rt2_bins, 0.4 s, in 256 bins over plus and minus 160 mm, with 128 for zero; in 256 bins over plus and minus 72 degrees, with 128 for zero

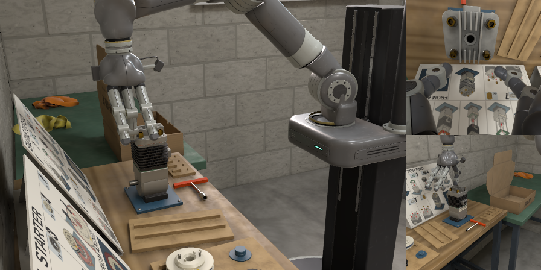R 698 60 1048, -1 2 -100, 0 100 2, 74, tips 0 -49 176, 30 125 157, 0 48 178, -30 124 157. Base. Camera 898 1036 1364, -35 -88 -33, -92 38 -2

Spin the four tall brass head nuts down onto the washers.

0 81 133 128 128 128 128 131 128 128 128 128 128 128 128 130 128 128 128 128 128 128 128
